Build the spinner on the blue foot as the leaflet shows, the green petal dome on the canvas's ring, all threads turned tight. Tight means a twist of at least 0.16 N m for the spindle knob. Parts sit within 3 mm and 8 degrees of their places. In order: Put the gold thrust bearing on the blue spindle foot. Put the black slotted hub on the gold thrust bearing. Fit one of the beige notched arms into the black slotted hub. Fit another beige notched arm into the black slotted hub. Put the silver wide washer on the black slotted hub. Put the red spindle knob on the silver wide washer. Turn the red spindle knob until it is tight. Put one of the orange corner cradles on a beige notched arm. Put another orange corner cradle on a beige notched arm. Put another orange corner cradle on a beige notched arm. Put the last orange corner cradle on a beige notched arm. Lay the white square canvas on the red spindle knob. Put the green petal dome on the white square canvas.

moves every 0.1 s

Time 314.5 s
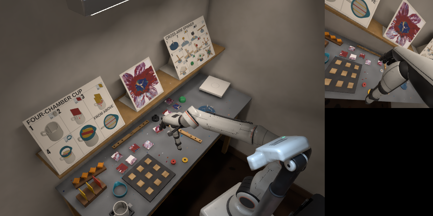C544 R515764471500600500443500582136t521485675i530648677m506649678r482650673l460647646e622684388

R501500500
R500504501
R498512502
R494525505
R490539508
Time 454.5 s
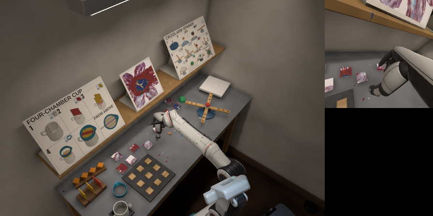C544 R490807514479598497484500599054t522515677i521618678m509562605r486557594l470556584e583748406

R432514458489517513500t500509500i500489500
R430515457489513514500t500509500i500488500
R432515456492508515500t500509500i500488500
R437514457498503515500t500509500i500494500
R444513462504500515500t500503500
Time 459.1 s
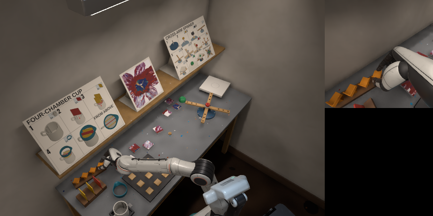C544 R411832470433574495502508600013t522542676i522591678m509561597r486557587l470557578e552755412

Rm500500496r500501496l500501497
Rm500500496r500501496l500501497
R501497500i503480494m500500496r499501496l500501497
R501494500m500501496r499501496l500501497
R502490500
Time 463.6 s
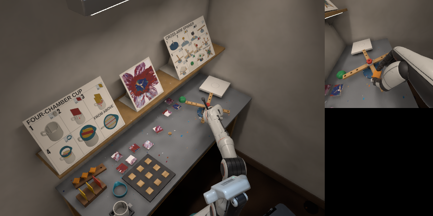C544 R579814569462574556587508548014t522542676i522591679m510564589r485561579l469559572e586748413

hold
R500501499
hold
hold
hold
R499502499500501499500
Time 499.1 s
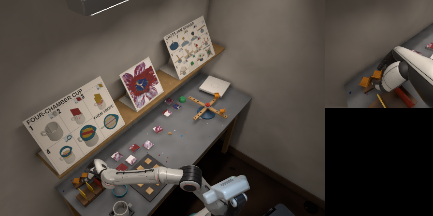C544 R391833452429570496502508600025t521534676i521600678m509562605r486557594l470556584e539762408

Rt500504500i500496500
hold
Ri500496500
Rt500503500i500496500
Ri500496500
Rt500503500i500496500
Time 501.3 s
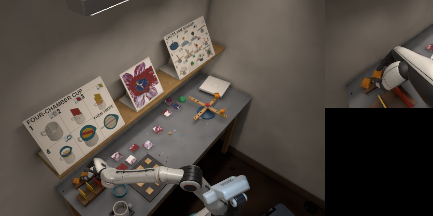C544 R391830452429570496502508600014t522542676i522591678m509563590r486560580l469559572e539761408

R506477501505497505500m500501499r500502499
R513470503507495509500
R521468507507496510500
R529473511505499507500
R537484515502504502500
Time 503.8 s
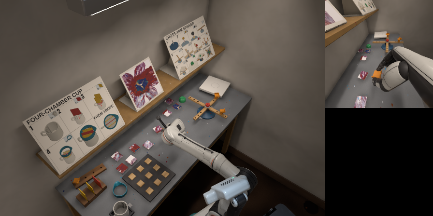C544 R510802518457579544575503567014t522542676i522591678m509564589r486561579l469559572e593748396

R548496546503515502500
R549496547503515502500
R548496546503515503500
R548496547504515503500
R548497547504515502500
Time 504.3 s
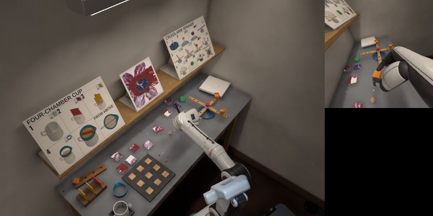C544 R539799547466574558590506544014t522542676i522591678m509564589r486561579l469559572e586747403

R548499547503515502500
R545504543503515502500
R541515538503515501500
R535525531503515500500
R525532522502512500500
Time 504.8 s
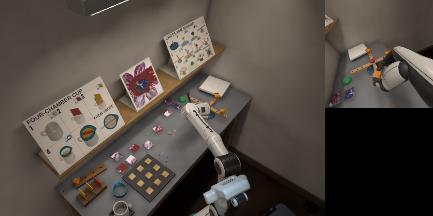C544 R561803568479571567597509522014t522542676i522591678m509564589r486561579l469559572e580750420

R516530514502509500500
R509522507501506499500
R503511502500504499500
R500504499
R500500499
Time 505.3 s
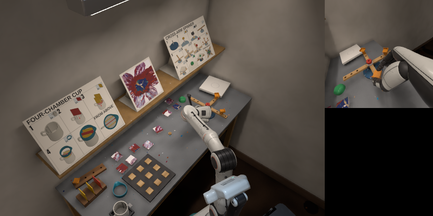C544 R568815574488570570599508510014t522542676i522591678m509564589r486561579l469559572e578752427

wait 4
R500500499
hold
hold
R500499499
hold
hold
R500500499
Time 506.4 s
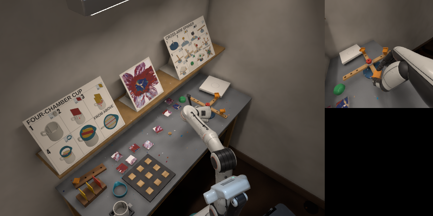C544 R567815574488570570599508509014t522542676i522591678m509564589r486561579l469559572e578752427

R500502500499500500500
R500502500
R501501500499500500500
R501501499
R500502499
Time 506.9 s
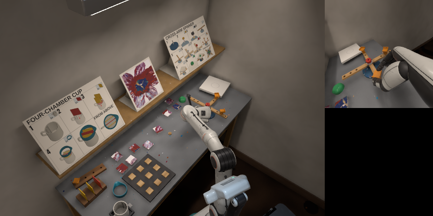C544 R567816574488572569599508509014t522542676i522591678m509564589r486561579l469559572e577752428

R500502499
R500502500
R501503500
R501505499
R500504499
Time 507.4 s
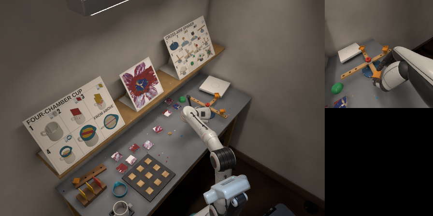C544 R567819574488572569599508509014t522542676i522591678m509564589r486561579l469559572e577752428

R500503499
Rt503517496
hold
hold
R505499496499495500500
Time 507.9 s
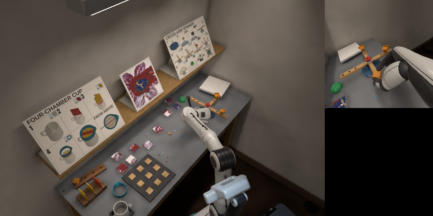C544 R567820574488572569599508509014t523542676i522591678m509564589r486561579l469559572e577752428

R511499494499490500500
R518499491499485500500
R522500490499482500500
R524499490500480501500
R525499492500480501500
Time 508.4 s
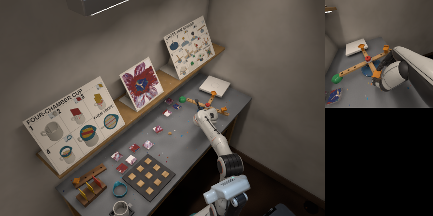C544 R575820570469573561593508537014t523542676i522591678m509564589r486561579l469559572e584749416

R521498494500483500500
R517498496500487500500
R515499498500489500500
R514499499500489500500t500517495
R513499499501490500500
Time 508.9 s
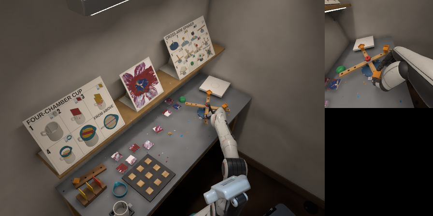C544 R583820568454573551579509560014t523542676i522591678m509564589r486561579l469559572e587748412

R512499500501491500500
R512500500500491500500
R512500500500491500500
R513499501500490500500
R514499502500489500500
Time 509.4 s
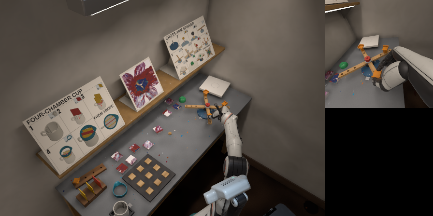C544 R590820568445572542567509573014t522542676i522591678m509564589r486561579l469559572e589748415

R514499503501488500500
R516500504501486500500
R520499507500483500500
R522499509500480500500
R522499511501479500500
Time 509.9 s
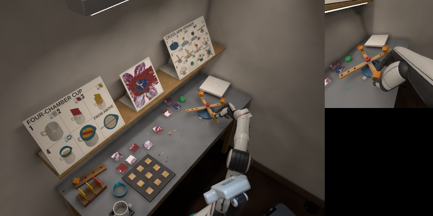C544 R599820570436573524543508590014t522542676i522591678m509564589r486561579l469559572e596752428

R521500513501479501500
R521500515500479501500
R518500515500480501500
R515500515500481500500
R513501514500483500500
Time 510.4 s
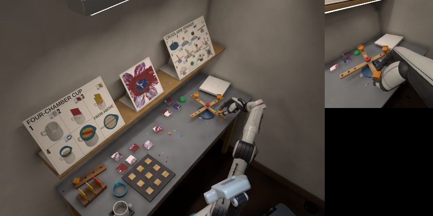C544 R609819577431573498506508599014t522542676i522591678m509564589r486561579l469559572e611767451

R510501512500487501500
R507501509500490501500
R503500504
hold
hold
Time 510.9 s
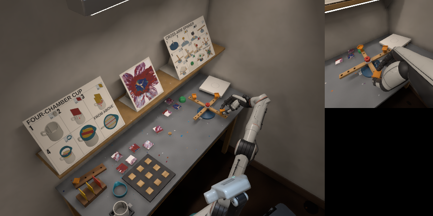C544 R612820581432572488491508599014t522542676i522591678m509564589r486561579l469559572e618780463

R500499499500500500500
R500499499
hold
hold
hold
hold
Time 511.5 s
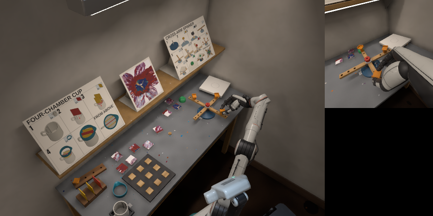C544 R612820581432572488490508599014t522542676i522591678m509564589r486561579l469559572e618780463

R499499498
hold
hold
hold
Rt500513497i501487497
Rt500504499i500496499
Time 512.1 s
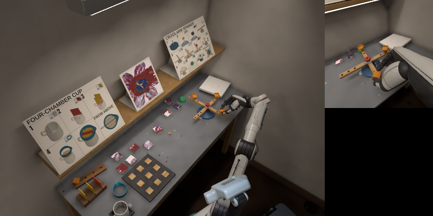C544 R612820580432572488491508599015t522542676i522591678m509564589r486561579l469559572e617779463

Rt500499500i500501500
hold
Rt500498500i500501500
Rt500498500i500502500
Rt500495500i500505500m500499502r500499502l500499502
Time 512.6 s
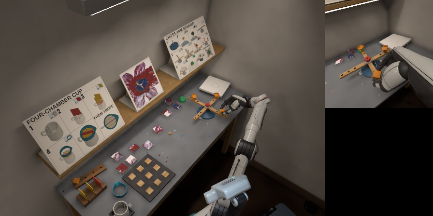C544 R612820580432572488491508599019t522539676i522594678m509564589r486561579l469559572e618779463

Rt500495500i500505500m500500503
Ri500504500m500497511r500497508l501497507
Rm500497511r500498505l501499505
R499498499m499499510r500496506l502497505
Rm499502505r500498505l501498504
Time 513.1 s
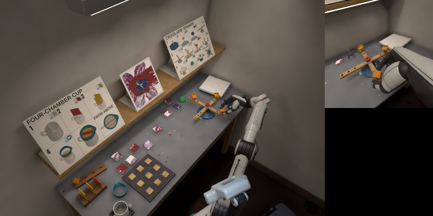C544 R612820581432572488490508599025t522534676i522600678m509561602r486556588l470555580e617779463

R500497499m500501503r500498504
R500491499m500500502r500500503l500500502
R500484499501500501500r500501502l500501502
R497476499503498502500r500501502
R494470500506495504500r500501502l500501502
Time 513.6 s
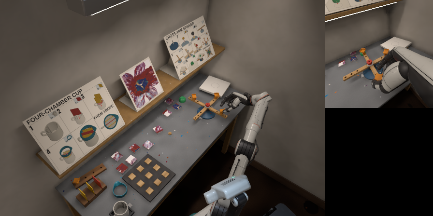C544 R611812581431571488488505599025t522534676i522600678m509561605r486557593l469555584e618780463

R486462499511491507500
R478457496514489508500
R470464486512491504500
R464476477508494498500l501500500
R462488471504497493500
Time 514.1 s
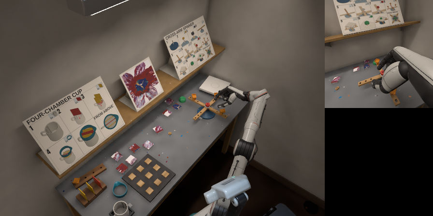C544 R596795574429570491473485595025t522534676i522600678m509561605r486557594l470556585e614773458

R463499468501500490500
R465505466500501488500
R462505464499501486500
R457506461498502485500
R455507458498502484500
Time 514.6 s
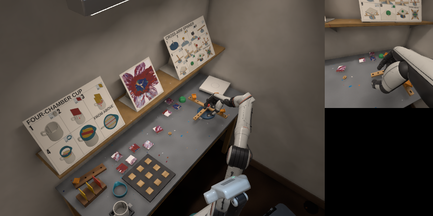C544 R576800555447585493474492596025t522534676i522600678m509561605r486557594l470556585e597753432

R451508454498501482500
R447508451498501480500
R446509451499502480500
R448509453499502481500
R451508456499501483500
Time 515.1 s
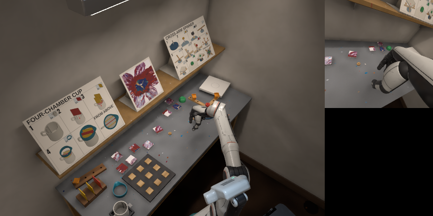C544 R550806529479598493478503598025t522534676i522600678m509561605r486557594l470556585e587747402

R452508458498501484500
R454508460499500485500
R451508461500498487500
R448507461502496488500
R443507461504493490500
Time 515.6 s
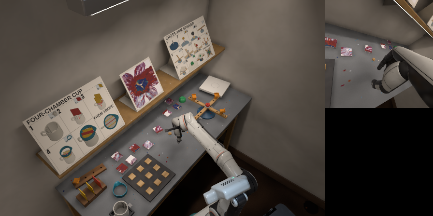C544 R524810507506600496477505597025t522534676i522600678m509561605r486557594l470556585e592748393

R437504461507489493500
R433502462509485496500
R431502462510483497500
R430502462510482498500
R431502463510481499500
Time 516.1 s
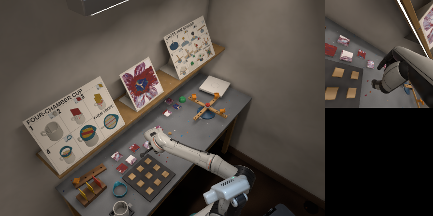C544 R487811486513597520450489586025t522534676i522600678m509561605r486557594l470556585e592748398

R432501464510481499500
R433502464510482499500
R432503464511482499500
R432502464511481499500
R434502465510481499500
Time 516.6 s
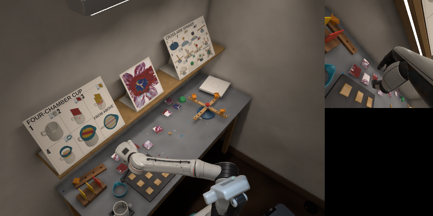C544 R450811467507590544424476560025t522534676i522600678m509561605r486557594l470556585e577748403

R432502465511481499500
R432503465511481499500
R433503466511481499500
R434502467511481499500
R433502466512481499500
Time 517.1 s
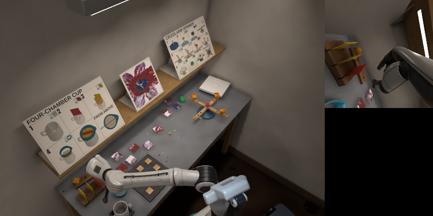C544 R416812449494579561409471529025t522534676i522600678m509561605r486557594l470556585e555753402

R435502468512482500500
R438503470511482500500
R443506476509484497500
R454512487505489493500
R468518501500496490500
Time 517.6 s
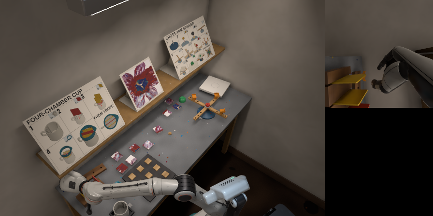C544 R382816434483569570402480497025t522534676i522600678m509561605r486557594l470556585e531767399

R482522512496501489500
R493524518494504488500
R497521518494505488500
R498518514495504490500
R500512509496503493500
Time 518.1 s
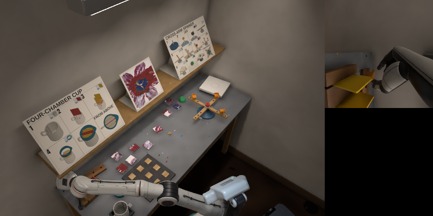C544 R379827440503577564400500504025t522534676i522600678m509561605r486557594l470556585e513787402

R502504504
hold
R501498500
hold
hold
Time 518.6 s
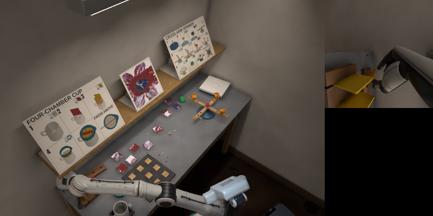C544 R379829441506578563400503506025t522534676i522600678m509561605r486557594l470556585e511791402

hold
R502499500
R503498501
R504498501
hold
hold
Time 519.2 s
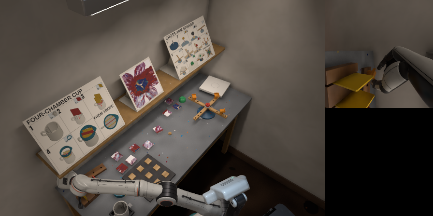C544 R379829441506578563400503506025t522534676i522600678m509561605r486557594l470556585e512789403

R501503500
R501507500
R502508500
R502507500
hold
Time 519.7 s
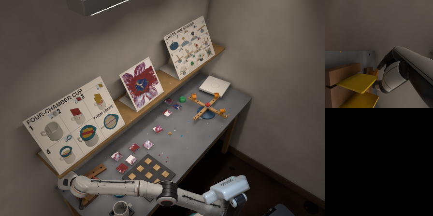C544 R379832441506578563400503506025t522534676i522600678m509561605r486557594l470556585e512788403

R501501500
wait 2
Rt500501500i500498500
Rt500503500i500496500
hold
Rt499503501i499496500
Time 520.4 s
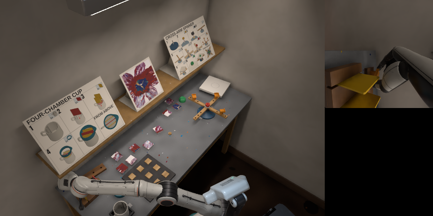C544 R379833441506578563400503506021t522536676i522597678m509561605r486557594l470556585e512788403

Rt499503501i499496500
Rt500503500i500495500
Rt500505500i500495500
Rt500505500i500495500
Rt500503499i500496499
Rt501509497i501490497m500500497r500501497l500500497
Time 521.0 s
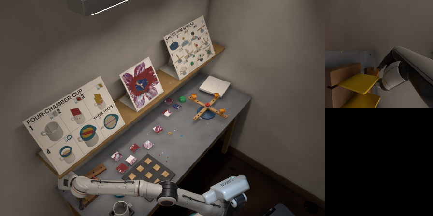C544 R379833441506578563400503506015t521540677i521592679m509561605r486557594l470556585e512788403

Rt502516495i503483495m500500495r500500496
Rt502519495i503482495r500500496l501500496
Rm500500495r500500496l501501496
Ri502482494m500500496r500500496
Rm500500496r500500496l501501497
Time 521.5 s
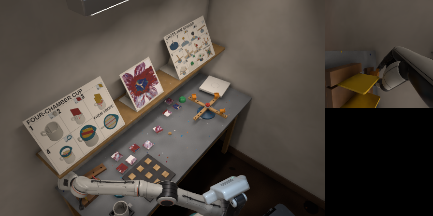C544 R379833441506578563400503506013t521542676i522591678m509562598r486557588l470556579e512788403

Rm500500496r499501496l500501497
Rm500500496r499501496l500501497
R502498500m500500496r500501496l500501497
R501495500m500501496r500501497l500501497
R501492500
